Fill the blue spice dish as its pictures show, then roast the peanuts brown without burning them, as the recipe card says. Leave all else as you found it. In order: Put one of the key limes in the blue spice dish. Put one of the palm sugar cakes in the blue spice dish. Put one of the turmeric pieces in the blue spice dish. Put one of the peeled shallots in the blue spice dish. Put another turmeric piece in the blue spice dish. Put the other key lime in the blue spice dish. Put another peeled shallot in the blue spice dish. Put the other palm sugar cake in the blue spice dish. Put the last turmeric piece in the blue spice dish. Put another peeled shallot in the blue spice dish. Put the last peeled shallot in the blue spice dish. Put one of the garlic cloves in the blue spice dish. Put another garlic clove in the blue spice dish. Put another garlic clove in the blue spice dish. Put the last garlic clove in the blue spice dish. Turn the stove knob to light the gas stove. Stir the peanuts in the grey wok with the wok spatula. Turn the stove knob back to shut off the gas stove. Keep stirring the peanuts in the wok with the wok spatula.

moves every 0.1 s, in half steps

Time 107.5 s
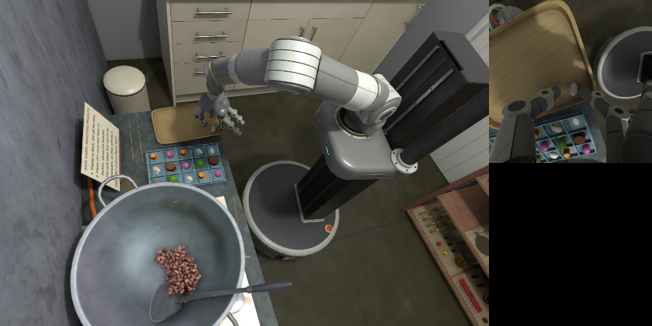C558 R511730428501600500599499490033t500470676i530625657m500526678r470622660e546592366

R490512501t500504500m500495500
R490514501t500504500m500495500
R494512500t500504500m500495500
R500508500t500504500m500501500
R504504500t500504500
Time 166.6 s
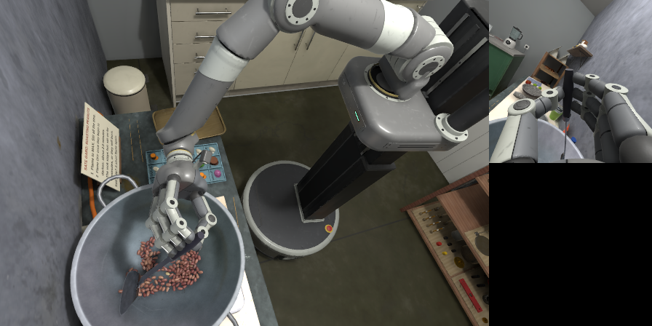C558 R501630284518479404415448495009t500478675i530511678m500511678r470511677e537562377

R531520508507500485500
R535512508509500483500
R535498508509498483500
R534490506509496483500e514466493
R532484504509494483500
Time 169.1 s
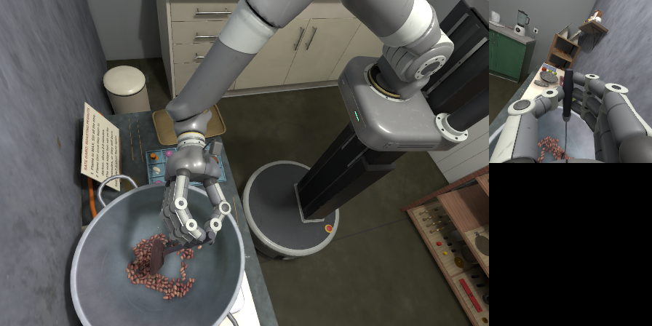C558 R506628287517509402410460481009t500478675i530511678m500511678r470511678e548540373

R480484505521500513500
R476492508523500512500
R477502510521498513500e522480476
R481510509517498509500
R504524502508500499500
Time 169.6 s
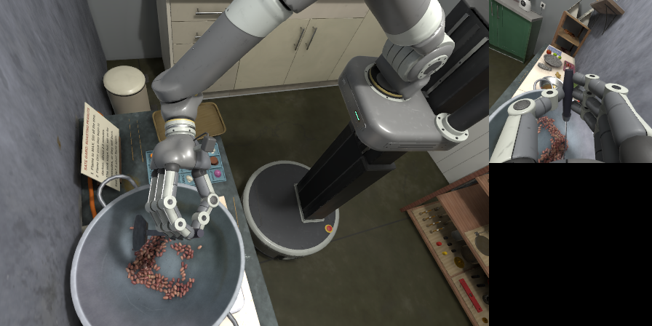C558 R500628289516529406415455472009t500478675i530511678m500511678r470511678e554534368

R526528494497504488500
R536518493493504482500t500527488i500484493r500486494
R538504493493504482500
R538494495493504482500
R536488495493504482500
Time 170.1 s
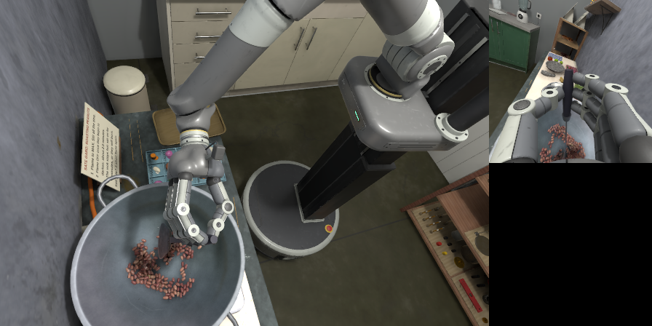C558 R509631287517522404408467477009t500478675i530511678m500511678r470511678e552535369

R532480498491502485500
R528470498487502487500
R524464498481500487500
R518464501477500490500
R518472501475500490500e481518519
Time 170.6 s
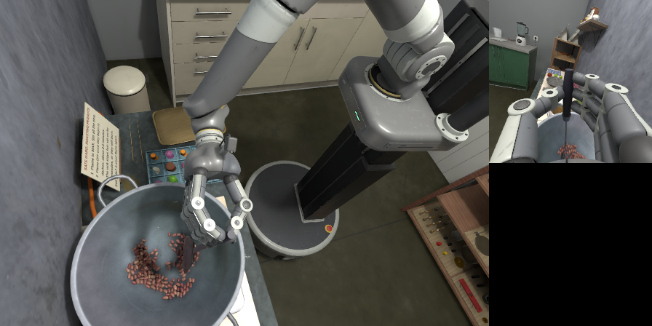C558 R516623287517505402404476482009t500478675i530511678m500511678r470511678e551534375

R518482501475498490500
R520486501475498490500
R520484501473498488500
R520488501473498488500
R518496499477498492500
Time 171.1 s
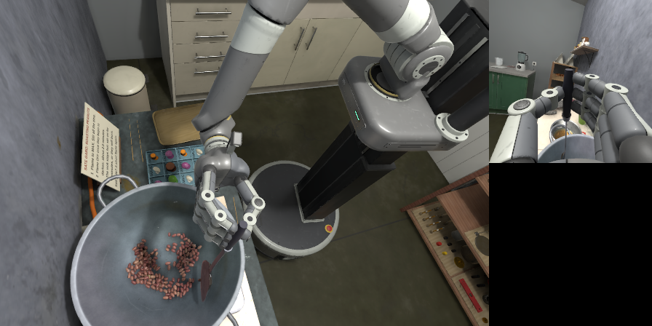C558 R522618287517480404402483486009t500478675i530511678m500511678r470511678e544543380

R510500497486498495500
hold
hold
hold
hold
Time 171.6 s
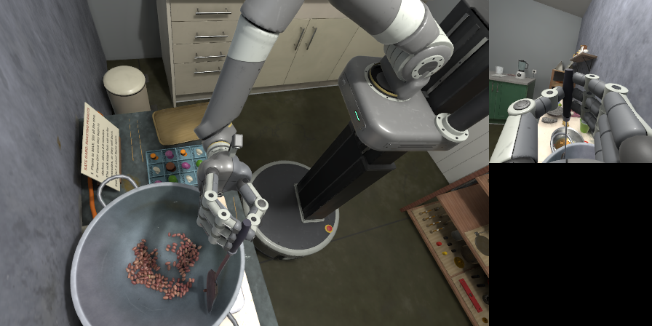C558 R523618286517474405402485486009t500478675i530511678m500511678r470511678e542547382

hold
R486528503503500508500
R472554506505500516500
R464554503507502518500e490532479
R466538498507504518500
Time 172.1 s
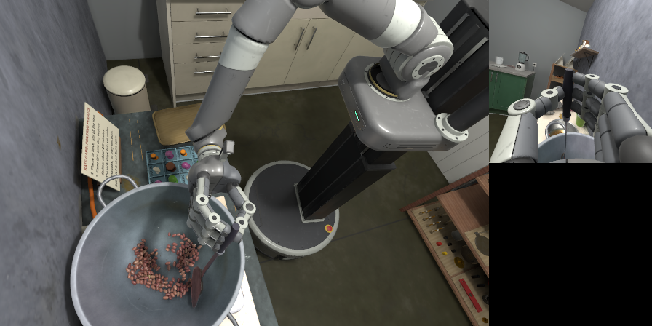C558 R518627287519479404404476486009t500478675i530511678m500511678r470511678e540553379

R468524498507504520500
R466518500507504520500
R464512501507506520500
R464504499509506519500
R470482498509504517500
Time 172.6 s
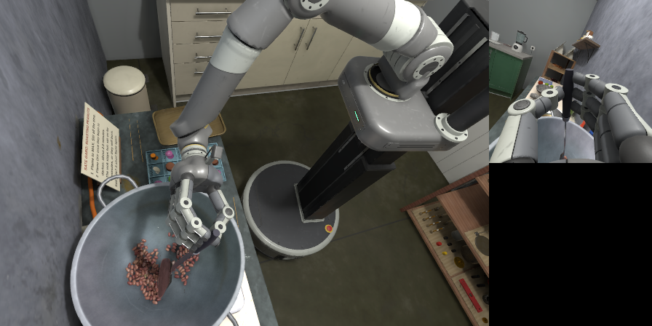C558 R508632287519489402409460487009t500478675i530511678m500511678r470510677e540553376

R472466500509502515500
R468472502511502515500
R466488502513502517500
R464504501513502519500e510492477
R472518500511500515500
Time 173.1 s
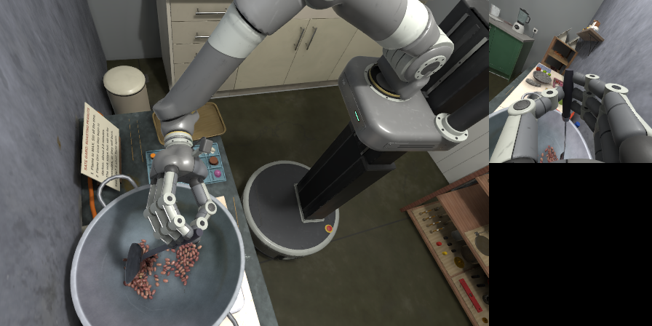C558 R499628287518503402416448483009t500478675i530511678m500511678r470510677e544547372

R498524500506500502500
R524526502501502488500
R538516501501502484500
R538504501501500482500
R538496501501500482500
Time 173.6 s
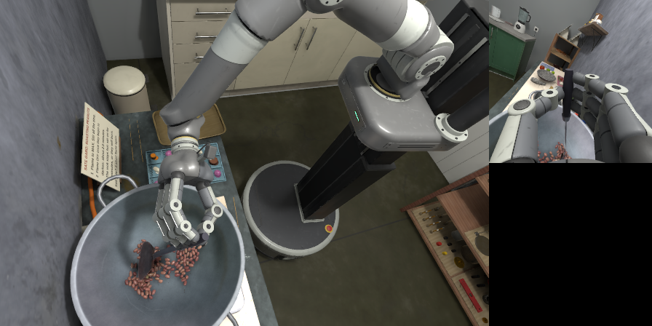C558 R504633287518504402412456482009t500478675i530511678m500511678r470510678e544547371

R536492501501498482500
R536488501501498482500
R534484502501500482500
R530464500503500484500i500486494r500485493
R524448500509498485500e536444497
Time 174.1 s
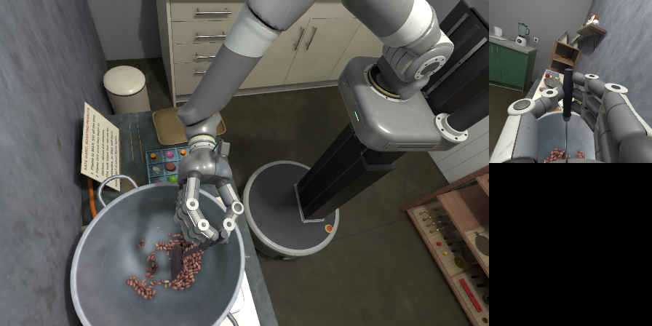C558 R514628287518503402406472482009t500478675i530511678m500511678r470511678e548540374

R524452500515498487500
R526464498517500487500
R524468500519502487500
R524468500519502487500
R524474502519502489500
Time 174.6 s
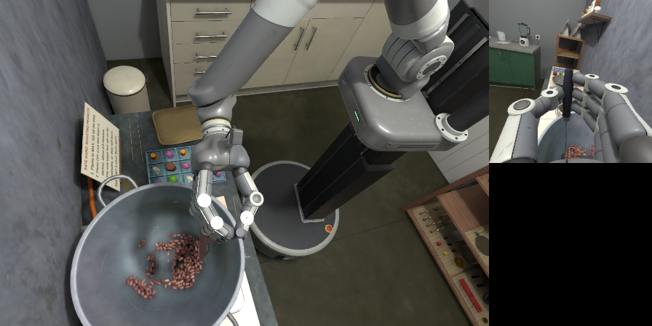C558 R520617287519516403403488479009t500478675i530511678m500511678r470511677e560524372

R520488501517500491500
R498524500506498502500
R476556500497496512500
R462558501493496517500
R464542501493496519500
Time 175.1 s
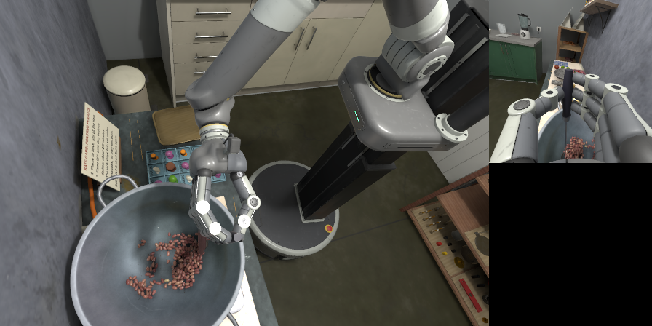C558 R518625287519521404404485477009t500478675i530511678m500511678r470510677e558528370

R468528502493496521500e473538490
R466522502493498521500e477534490
R464520503491498519500
R466512500491498519500
R474490502487500515500
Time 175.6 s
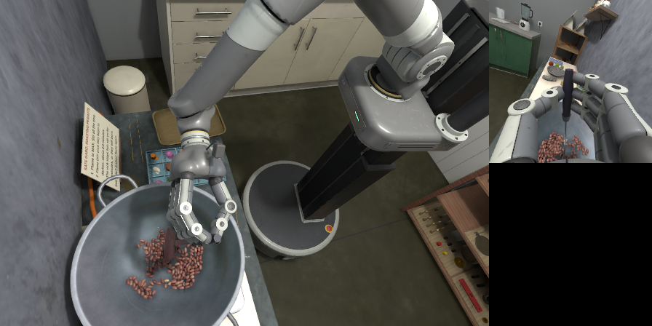C558 R509631288519517403409466476009t500478675i530511678m500511678r470510677e550538369

R484470499481500509500
R488476497475500508500
R484496495471500508500
R481506493469502508500
R483506491471502508500
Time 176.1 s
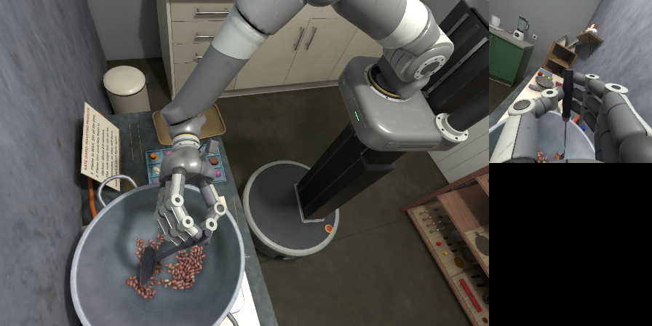C558 R504627286518495402412454486009t500478675i530511678m500511678r470510677e543548375

R485512491473502508500
R487520491474502506500
R491516493484500503500
R496506498494500502500i500484492
hold
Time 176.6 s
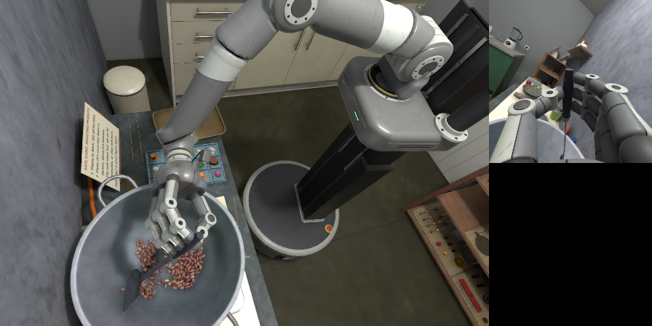C558 R501630284518479404415448495009t500478675i530511678m500511678r470510677e537562378

hold
hold
hold
R502498500
R506500502500500500500
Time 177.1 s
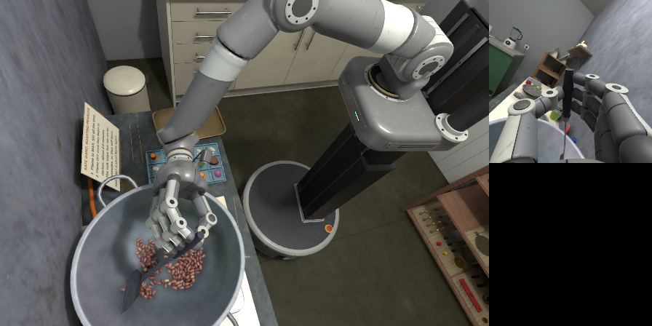C558 R501630284518479404415448495009t500478675i530511678m500511678r470510677e537562378

R516512505502498494500
R529518508505496486500e502498494
R535510510507494483500
R537496507509494483500
R535488508509496483500
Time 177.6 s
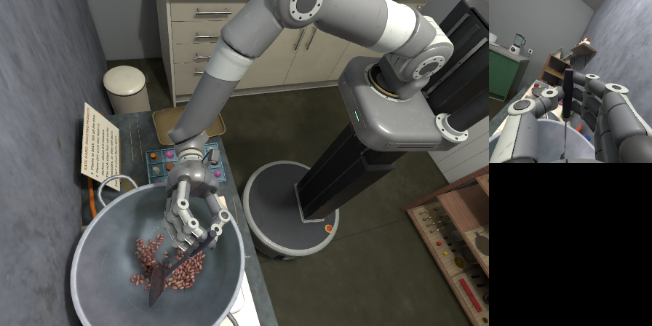C558 R509632286519482403409460490009t500478675i530511677m500511678r470510677e538559377

R532482506509496485500
R528464504509496485500
R526450502509498485500
R528452504509498485500
R530460504511496485500
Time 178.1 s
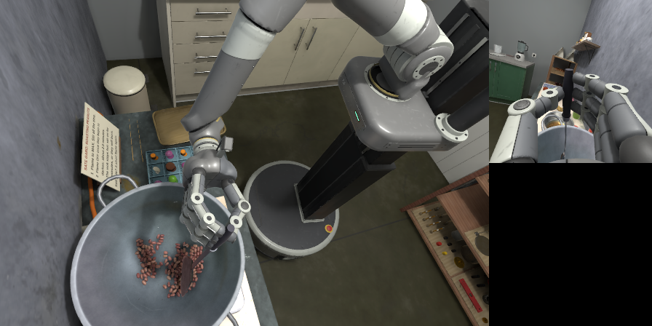C558 R517623287519488403404475485009t500478675i530511677m500511678r470510677e544544379

R530464500511498485500
R530466500511498483500
R530474500511498483500e532456494
R522494500509498489500
R498526500506498502500
